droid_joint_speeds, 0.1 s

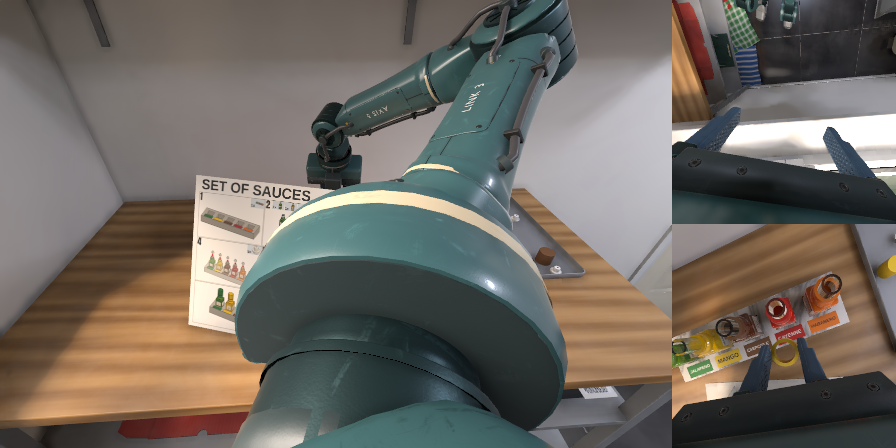R joints 40 124 -72 103 -90 52 71, 204 -685 1019, 6 -34 -94, -99 -16 -1, 35. L joints 135 35 -113 86 126 -97 46, 459 189 1254, 0 0 -100, 0 100 0, 110. Torso joints 455. Base. Head -76 36. Camera 51 -85 1398, 20 -78 -59, -97 -25 0

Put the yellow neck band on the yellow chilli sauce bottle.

[-0.18, -0.52, 0.76, -0.48, 0.00, 0.49, -0.45, 0.77, 0.00, 0.01, 0.00, 0.00, 0.00, 0.00, 0.00, 0.00, 0.000, 0.000, 0.000, 0.00, 0.00, 0.00]
